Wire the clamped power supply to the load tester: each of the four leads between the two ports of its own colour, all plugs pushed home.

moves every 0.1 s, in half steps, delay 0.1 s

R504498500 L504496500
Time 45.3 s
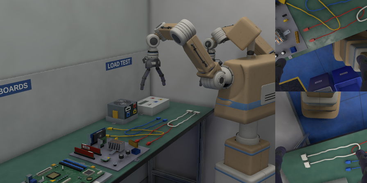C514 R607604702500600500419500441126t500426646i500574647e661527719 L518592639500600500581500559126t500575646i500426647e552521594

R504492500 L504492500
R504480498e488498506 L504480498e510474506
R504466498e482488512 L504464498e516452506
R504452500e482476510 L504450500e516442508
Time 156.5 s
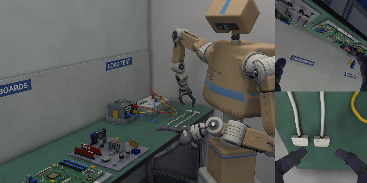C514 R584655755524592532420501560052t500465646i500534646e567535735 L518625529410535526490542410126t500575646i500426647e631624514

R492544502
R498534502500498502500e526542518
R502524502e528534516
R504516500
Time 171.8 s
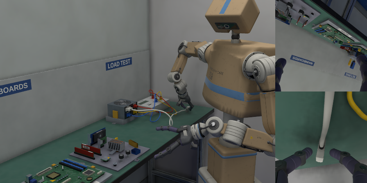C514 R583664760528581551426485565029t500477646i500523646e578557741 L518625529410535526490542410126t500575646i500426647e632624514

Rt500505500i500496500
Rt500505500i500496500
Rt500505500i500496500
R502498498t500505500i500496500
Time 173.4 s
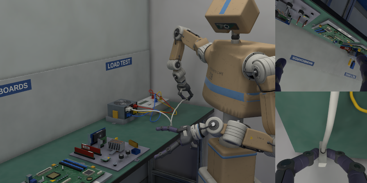C514 R583643758532586539414509550006t500491645i500514646e568528733 L518625529410535526491542410126t500575646i500426647e631624514

R452440494454444484500e453438430
R446450494454442484500e460462442
R440458497456442484500
R438464499458442484500
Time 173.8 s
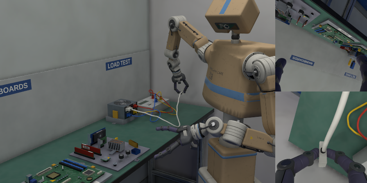C514 R573631756531592522405530508006t500491645i500514646e559514719 L518625529410535526490542410126t500575646i500426647e631624514

R438470501460442484500
R434474501460440482500
R434478501464440480500
R434482501466440478500
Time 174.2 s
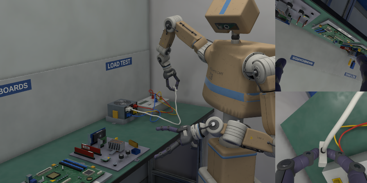C514 R559625756536593509417536458006t500491645i500514646e552516714 L518625529410535526490542410126t500575646i500426647e631624514

R434484501470440476500
R432486501472436474500
R434490501476438474500
R434492503478438474500
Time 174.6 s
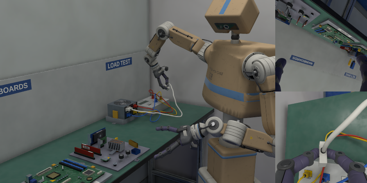C514 R544622756549587507452534419006t500491645i500514646e540526707 L518625529410535526491542410126t500575646i500426647e632624514

R438496503480438472500
R440498503484436472500
R442502500488436474500
R442504500490432472500
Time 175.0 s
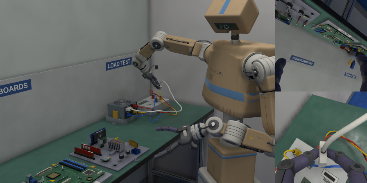C514 R531622758560577521500525403006t500491645i500514646e531540699 L518625529410535526491542410126t500575646i500426647e632624514

R450508500494434474500
R456512500496434476500t500526484i500458471
R464520498496432476500
R474532496496432476500
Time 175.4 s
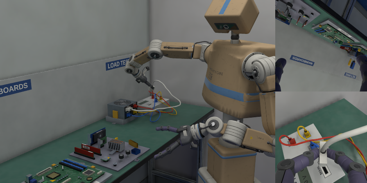C514 R519624759558567546550515415006t500491645i500514646e526551689 L518625529410535526491542410126t500575646i500426647e632624514

R492550494496438478500
R506562494494448482500
R512554496494468488500
R512540496496486494500
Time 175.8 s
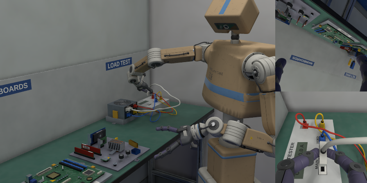C514 R515634759543561567584501445006t500491645i500514646e524561674 L518625529410535526491542410126t500575646i500426647e632624514

R508522498
hold
hold
hold
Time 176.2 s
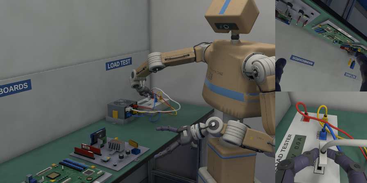C514 R516640758541560569587497451006t500491645i500514646e525566673 L518625529410535526490542410126t500575646i500426647e632624514

R504496498500500500500
hold
hold
R502496500
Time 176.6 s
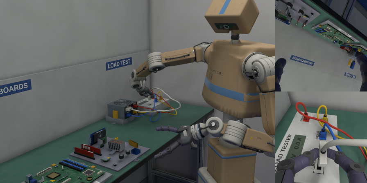C514 R517640758541560569587497451006t500491645i500514646e525566673 L518625529410535526490542410126t500575646i500426647e632624514

hold
hold
hold
hold
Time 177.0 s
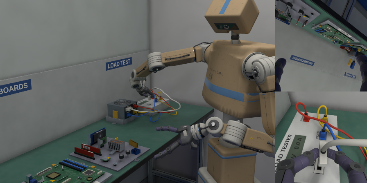C514 R516640758541560569587497451006t500491645i500514646e525566673 L518625529410535526490542410126t500575646i500426647e632624514

hold
hold
hold
hold
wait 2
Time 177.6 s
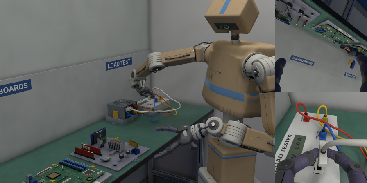C514 R517640758541560569587497451006t500491645i500514646e525566673 L518625529410535526490542410126t500575646i500426647e632624514

hold
hold
Rt500525485i500458470
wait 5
R502506500498504498500
R502516502496506498500
R500520504494508498500
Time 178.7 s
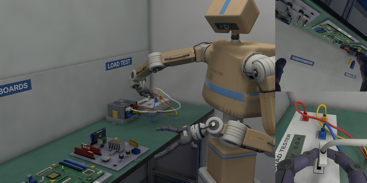C514 R517642758542561567586496449006t500491645i500514646e525566674 L518625529410535526490542410126t500575646i500426647e632624514

R500520502494508496500
R500518502494508496500
R502516502494508498500
hold
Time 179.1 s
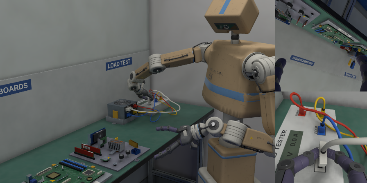C514 R516646759548562562583492445006t500491645i500514646e526570682 L518625529410535526490542410126t500575646i500426647e632624514

R502500500498502500500
hold
hold
hold
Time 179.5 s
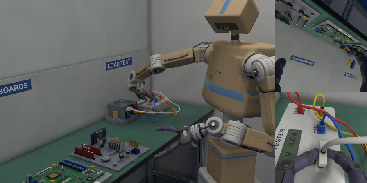C514 R516647759549563561582491443006t500491645i500514646e527571685 L518625529410535526490542410126t500575646i500426647e632624514

hold
hold
hold
hold
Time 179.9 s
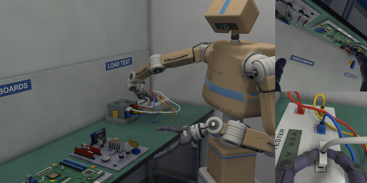C514 R516647759549563561582491443006t500491645i500514646e527571685 L518625529410535526490542410126t500575646i500426647e632624514

hold
hold
hold
hold
hold
hold
Rt500525486i500457469
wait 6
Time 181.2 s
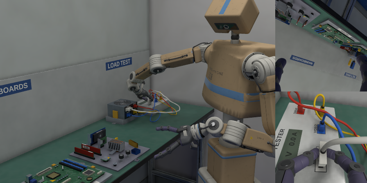C514 R516647759549563561582491443006t500491645i500513646e527571685 L518625529410535526490542410126t500575646i500426647e632624514

hold
R504502498500500502500
R504506498502500504500
R504508498
R502506498
R502504498
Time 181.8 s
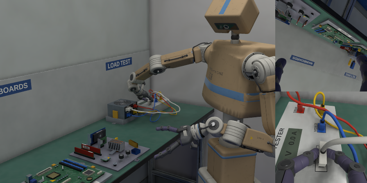C514 R516649759548563561582493443006t500491645i500513646e527572685 L518625529410535526490542410126t500575646i500426647e632624514

R502502498
R502500500
R502500500
hold
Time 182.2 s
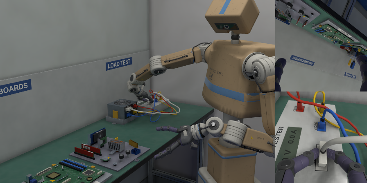C514 R516650759548563561582493443006t500491645i500513646e528573686 L518625529410535526490542410126t500575646i500426647e632624514

hold
hold
R502504498
R502510498
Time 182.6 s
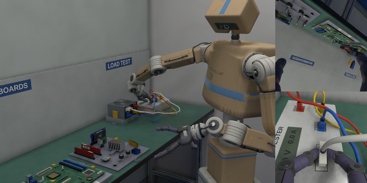C514 R516650759548563561582493443006t500491645i500513646e528573686 L518625529410535526490542410126t500575646i500426647e632624514

R502514498
R502516498
R502518498
R502520498
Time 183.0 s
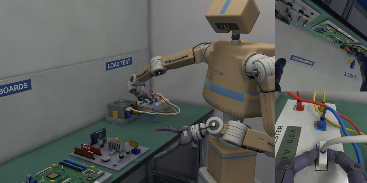C514 R516651759548563562582493443006t500491645i500513646e529574687 L519625529410535526490542410126t500575646i500426647e632624514

R502516498
Rt500527483i500459473
hold
hold
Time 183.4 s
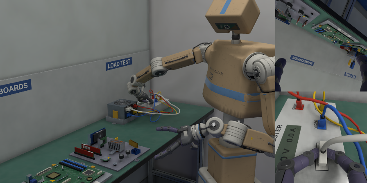C514 R516652759548562562582494443005t500491644i500514646e529576688 L519625529410535526490542410126t500575646i500426647e631624514

R502506498t500514493i500477489
R504498498t500499500i500499500
Rt500498500i500502500
R504498500t500496500i500503500
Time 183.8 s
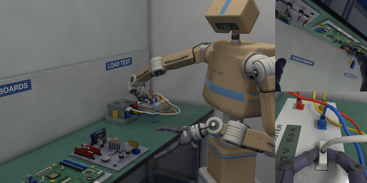C514 R516652759548563561582493443009t500489645i500515646e529575687 L518625529410535526490542410126t500575646i500426647e631624514

R504498500t500488501i500510500
Rt500483501i500513500
Rt500483501i500509500
Rt500485501i500503500
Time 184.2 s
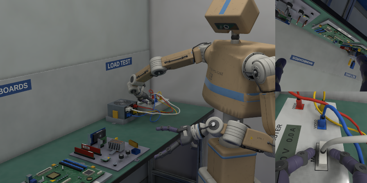C514 R516652759548563561582493443030t500478645i500525646e528574686 L518625529410535526490542410126t500575646i500426647e632624514

R500496498
R494480486t500493501
R486458474498500502500
R480430460492500506500t500504500
